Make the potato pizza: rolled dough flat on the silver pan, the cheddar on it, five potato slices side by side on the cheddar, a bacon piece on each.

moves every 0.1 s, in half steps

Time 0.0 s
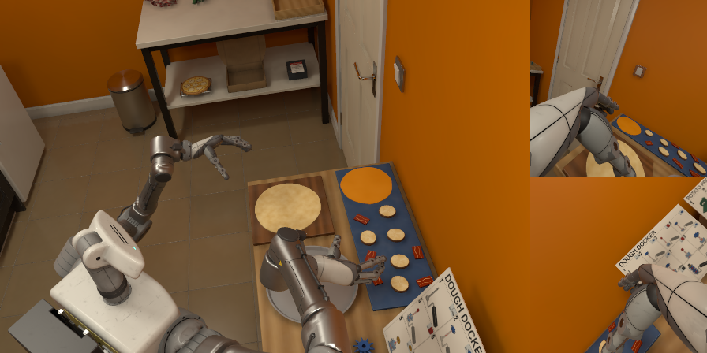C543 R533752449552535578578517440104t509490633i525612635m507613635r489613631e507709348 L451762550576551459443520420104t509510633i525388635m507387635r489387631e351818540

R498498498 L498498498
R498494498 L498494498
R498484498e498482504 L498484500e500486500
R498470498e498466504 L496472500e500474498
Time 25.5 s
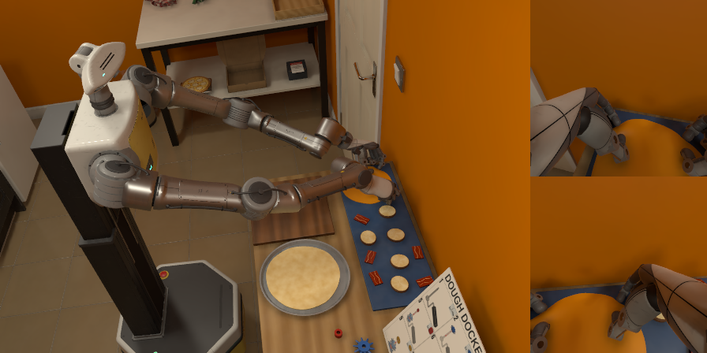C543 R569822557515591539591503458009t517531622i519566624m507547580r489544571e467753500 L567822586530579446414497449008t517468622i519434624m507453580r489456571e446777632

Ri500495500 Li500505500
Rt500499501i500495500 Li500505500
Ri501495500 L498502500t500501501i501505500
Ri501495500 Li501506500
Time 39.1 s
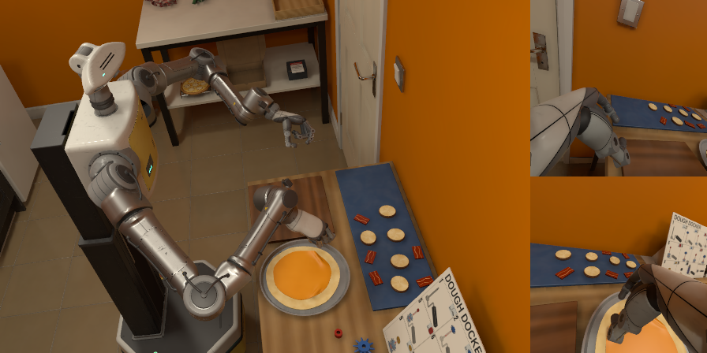C543 R509804501512597523586501450017t516528623i517574624m507547580r489543571e434763428 L502792595519564426403500474017t516473623i518426624m507453580r489457571e408758692

hold
B501498502
B506490512
B514476528
B521464542
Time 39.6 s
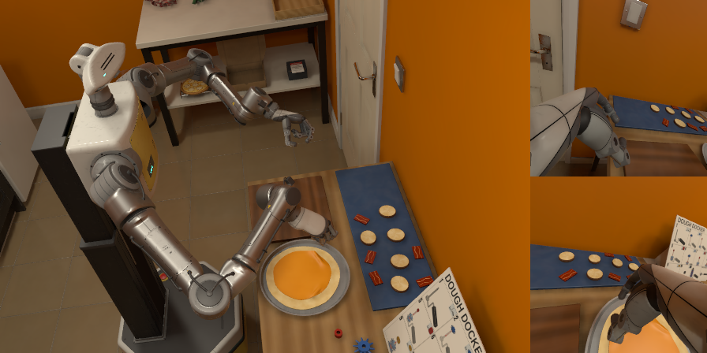C543 R513803504512597523588500453017t516528623i517574624m507547580r489543571e441763427 L503792598522564427404500471017t516473623i518426624m507453580r489457571e406758690

B525458549
B524460547
L496498500 B519468537
B510482521
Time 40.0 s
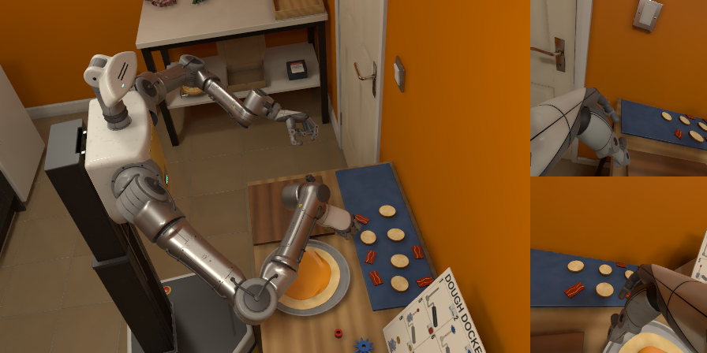C543 R530804508508597525593501464017t516528623i517574624m507547580r489543571e467763424 L508792599531565430409499459017t516473623i518426624m507453580r489457571e398758681

hold
hold
hold
hold
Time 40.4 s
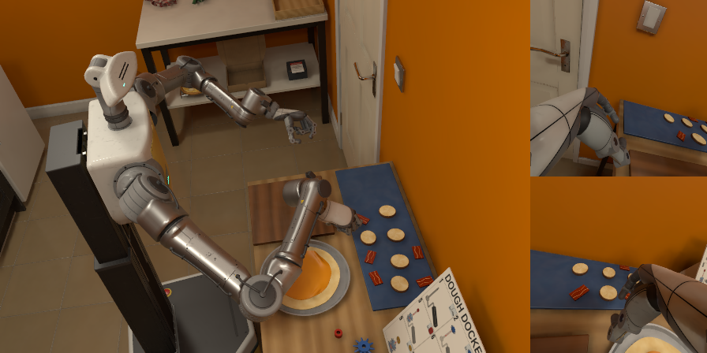C543 R529803510509597524594500466017t516528623i517574624m507547580r489543571e469762424 L506792602532564431409500458017t516473623i518426624m507453580r489457571e397758680

hold
hold
hold
hold
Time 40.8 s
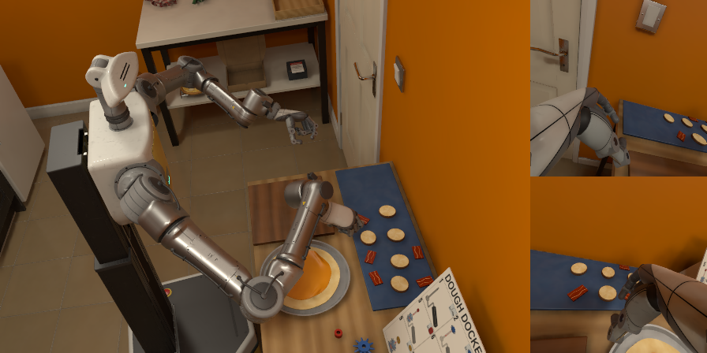C543 R530804509508597524594501466017t516528623i517574624m507547580r489543571e469763424 L507792601532565431409500458017t516473623i518426624m507453580r489457571e398758680

hold
hold
hold
Rt499496504i500506506m500500507
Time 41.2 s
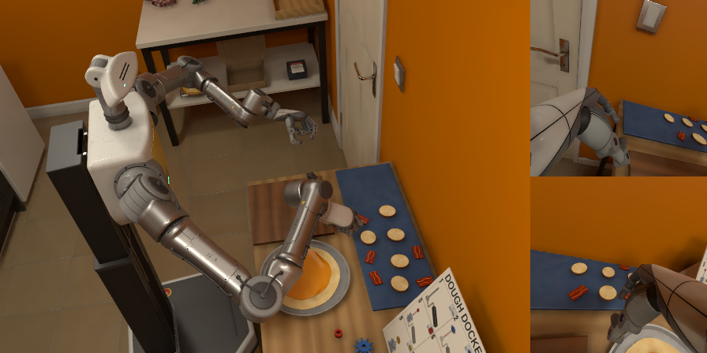C543 R530804509508597524594501466017t516528623i517574624m507547580r489543571e469763424 L507792601532565431409500458017t516473623i518426624m507453580r489457571e398758680

Rt497485511i501519512m499506527
Rt494471511i504530510m498532547
Rt494469505i508528504m499558545
Ri506514500m501555524
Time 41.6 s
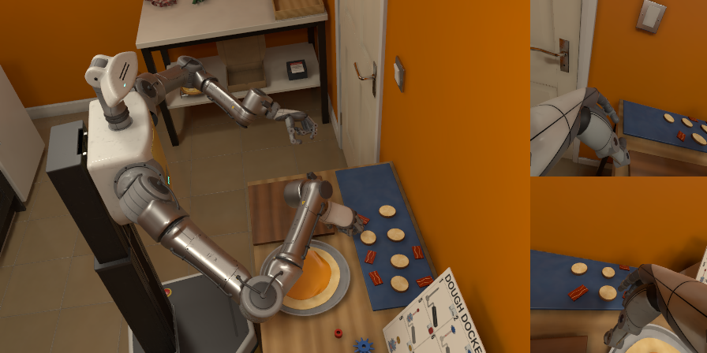C543 R530804509508597524594501466076t510500635i521606636m504578630r489543571e469763424 L507792601532564431409500458017t516473623i518426624m507453580r489457571e398758680

Rt499490498i504507499m502530504
Rm502513499
hold
hold
